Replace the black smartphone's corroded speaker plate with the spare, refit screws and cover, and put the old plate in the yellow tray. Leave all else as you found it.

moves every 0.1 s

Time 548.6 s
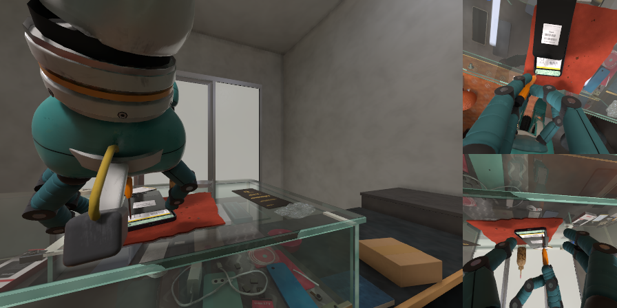C500 R470516294464569562414500450074t500454646i512545647m488545646e539426290 L467501307493600498587507549000t500493637i512479655m488483656e421449253 E478500

L501500494499556499500
L500500494499557499500
L499500493500556500500
L498500493500557500500
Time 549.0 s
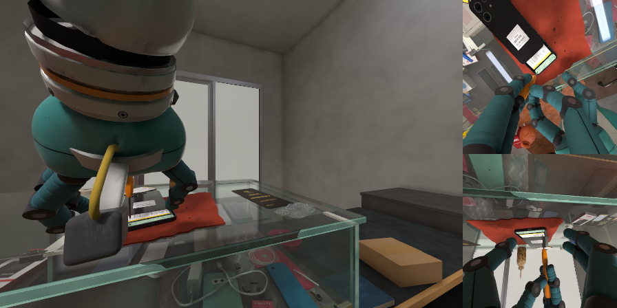C500 R470515294464569562414500450074t500454646i512545647m488545646e539426290 L467501305494600504594508467000t500493637i512479655m488483656e416452252 E478500

L497500494499556499500
L495500495499556500500
L494500496499557500500
L494500498499557500500e490506495
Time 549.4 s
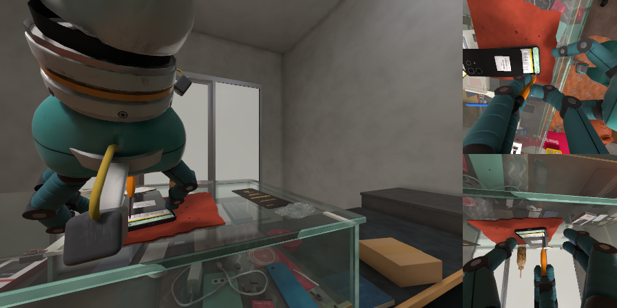C500 R470515294463569562414500450074t500454646i512545647m488545646e540426290 L466501302499600507537507407000t500493637i512479655m488483656e410456250 E478500

L493500499499557499500e491506495
L493500500499558499500
L494500501500553500500
L496501501500534500500
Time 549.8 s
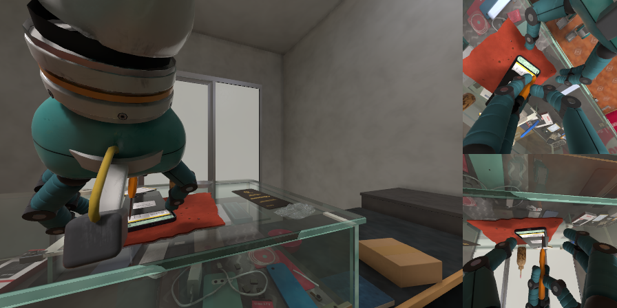C500 R470516294464569562414500450074t500454646i512545647m488545646e539427290 L463501302505600506456507411000t500493637i512479655m488483656e407459248 E478500

L499501501
hold
hold
hold
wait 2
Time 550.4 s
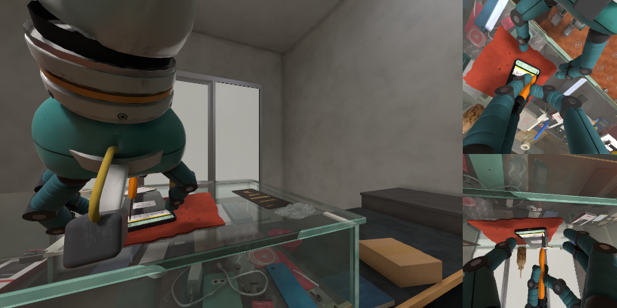C500 R470516294464569562414500450074t500454646i512545647m488545646e539427290 L462501303505600505447507416000t500493637i512479655m488483656e407460248 E478500

L500502500
L500503500
L500503500
L500502500
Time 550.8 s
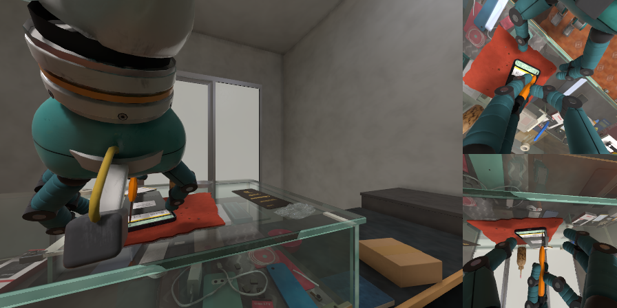C500 R470516294464569562414500450074t500454646i512545647m488545646e539427290 L462502303505600505447507416000t500493636i512479655m488483656e407461248 E478500

L500503500
hold
L500502500
hold
L499502500
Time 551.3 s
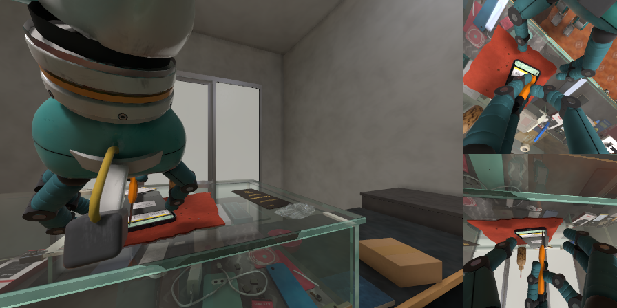C500 R470516294464569562414500450074t500454646i512545647m488545646e539427290 L463503303506600505447508416000t500493637i512479655m488483656e407461248 E478500

L500502500500497500500
L502502500500480500500
L504502499500461501500
L506502499500453501500
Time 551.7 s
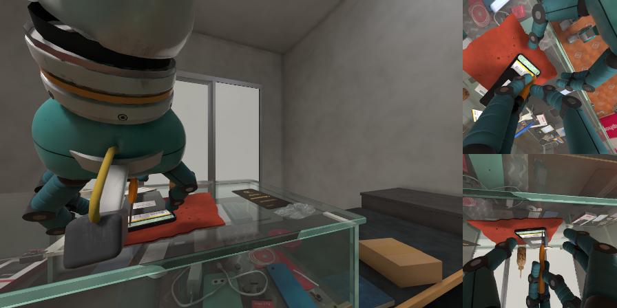C500 R470516294464570562414500450074t500454646i512545647m488545646e539427290 L464503302503600507482508402000t500493636i512479655m488483656e407460249 E478500

L506502500500451500500
L505501501500450500500
L505501502500450500500
L505502503500451500500
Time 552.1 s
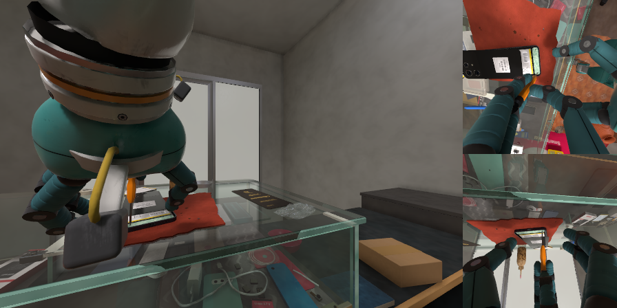C500 R470516294464569562414500450074t500454646i512545647m488545646e539427290 L466503303498600507553507415000t500493636i512479655m488483656e411457250 E478500

L504501504500451500500e511490504
L503501505500451501500
L503501505500451501500
L502501505500451500500
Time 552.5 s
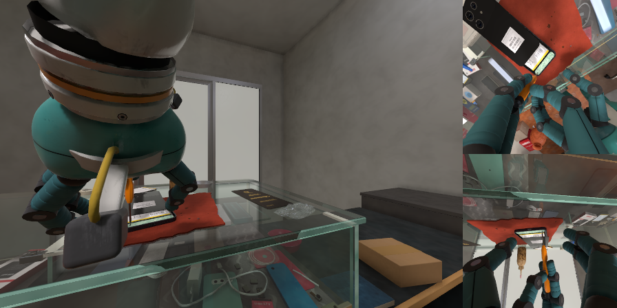C500 R470516294464569562414500450074t500454646i512545647m488545646e539427290 L467503305493600503596507473000t500493636i512479655m488483656e416453252 E478500

L500501505501451500500
L499501505501451500500
L499501506500451500500
L498501506500451500500
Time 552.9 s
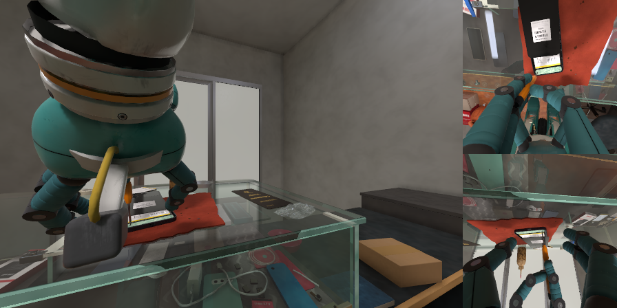C500 R470516294464569562414500450074t500454646i512545647m488545646e539427290 L467503307493600498590507544000t500493636i512479655m488483656e419452254 E478500

L497501505500451501500
L496501503501451501500
L495501503501451500500
L494501502501451500500
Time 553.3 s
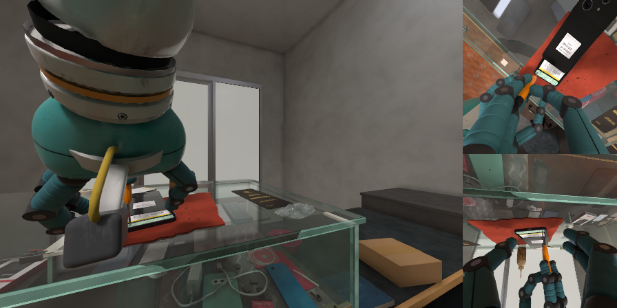C500 R470516294464569562414500450074t500454646i512545647m488545646e539427290 L465503308496600494536507593000t500493636i512479655m488483656e421451254 E478500

L494501501500451500500
L494501500500451500500
L494501500500451500500e494492494
L495501498500451501500
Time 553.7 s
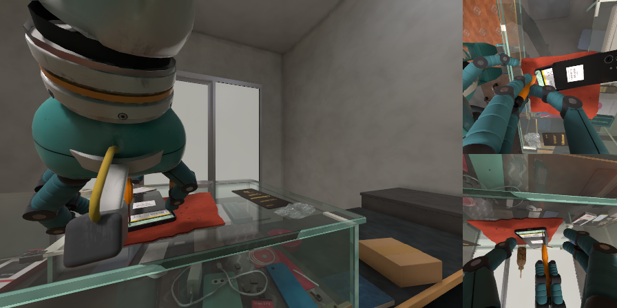C500 R470516294464570562414500450074t500454646i512545647m488545646e539426290 L463503308501600492465507593000t500492636i512479655m488483656e419448252 E478500

L495501497500452501500
L495501496501451500500
L496501495501451500500
L497501495500451500500
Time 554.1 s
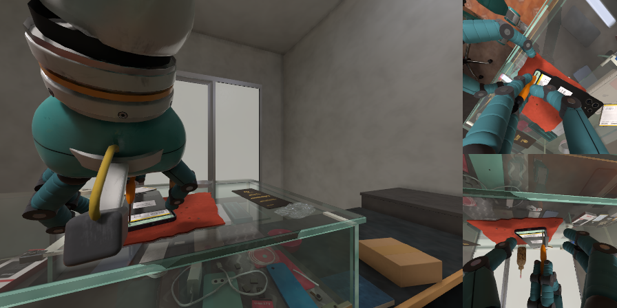C500 R470516294463569562414500450074t500454646i512545647m488545646e540426290 L461503307506600496411507546000t500493636i512479655m488483656e415445248 E478500

L498501495500454500500
L499501497500472500500
L500501499499490500500
hold
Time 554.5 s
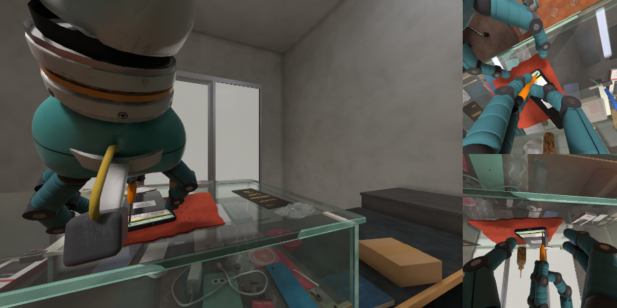C500 R470516294464569562414500450074t500454646i512545647m488545646e539426290 L461503306507600497401508512000t500493636i512479655m488483656e413443246 E478500

hold
hold
L500498500
L500495500500504501500
